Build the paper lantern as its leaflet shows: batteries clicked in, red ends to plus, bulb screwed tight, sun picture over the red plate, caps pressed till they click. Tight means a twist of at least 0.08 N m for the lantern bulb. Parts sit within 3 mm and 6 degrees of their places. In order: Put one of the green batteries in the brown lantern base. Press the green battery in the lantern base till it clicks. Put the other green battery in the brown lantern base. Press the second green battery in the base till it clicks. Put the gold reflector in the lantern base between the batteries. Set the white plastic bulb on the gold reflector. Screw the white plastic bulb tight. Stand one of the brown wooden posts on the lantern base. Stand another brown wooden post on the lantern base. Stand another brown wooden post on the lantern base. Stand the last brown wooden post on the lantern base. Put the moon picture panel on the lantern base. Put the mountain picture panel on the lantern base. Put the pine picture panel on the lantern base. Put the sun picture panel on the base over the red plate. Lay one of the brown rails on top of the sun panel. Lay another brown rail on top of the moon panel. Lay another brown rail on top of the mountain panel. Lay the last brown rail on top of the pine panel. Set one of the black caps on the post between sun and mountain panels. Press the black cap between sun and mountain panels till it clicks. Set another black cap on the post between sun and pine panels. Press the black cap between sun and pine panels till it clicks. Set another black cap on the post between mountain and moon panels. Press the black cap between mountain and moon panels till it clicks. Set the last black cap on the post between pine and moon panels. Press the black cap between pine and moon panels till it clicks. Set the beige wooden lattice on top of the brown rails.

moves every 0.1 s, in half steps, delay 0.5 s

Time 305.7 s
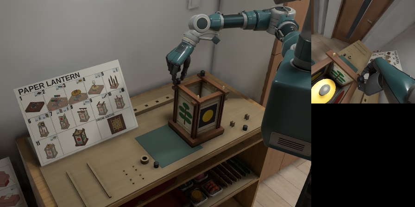C535 R522655514496600498426496433012t515528624i515567626m507544565r490542558l478541552e620607543

R499476496504500494500m500500502
R499482496504500494500r500500501l500500501
hold
hold
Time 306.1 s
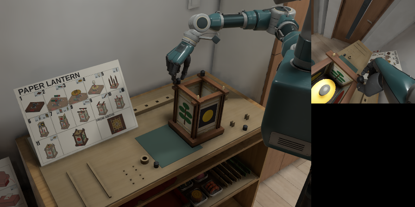C535 R522654514496600498426496433014t515526624i515568626m506544572r490541564l478540558e620607543

hold
Rt500505500i500494500
hold
Rt499505500i500493500
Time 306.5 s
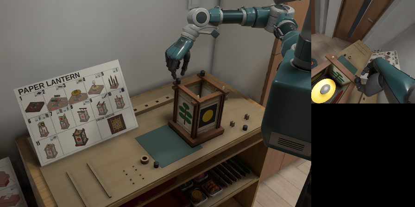C535 R522649514499600501425500433014t515526624i515568626m507543574r490541565l478539559e618606543

Rt500504500i501493500
Rt500504500i501493500
Rt500504500i501493500
Rt500504500i501493499
Rt500505500
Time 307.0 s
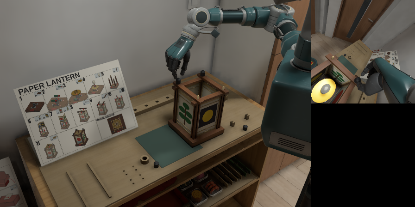C535 R522649514499600501425500433009t516530624i515563626m507543574r490541566l478539559e618605544

R501502497t500505500
R501506497t500505500
R501510496t500503499i500498499
R499510496t500505498i501494498m500500498r500500498l501500498
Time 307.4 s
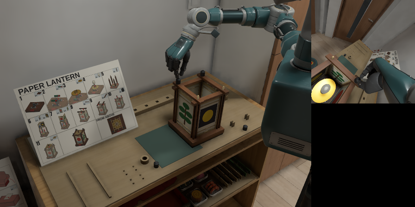C535 R522650514500600501425500433000t515535624i516556626m507543574r490541566l478539559e618605544

R499510498m500500497r500500497
R501512497t501509497i502491497m500500497l501500497
R501516497t502517494i503485494m500500497r500500497
R502520499t501511497i501491497m500500497r500501498l500501498
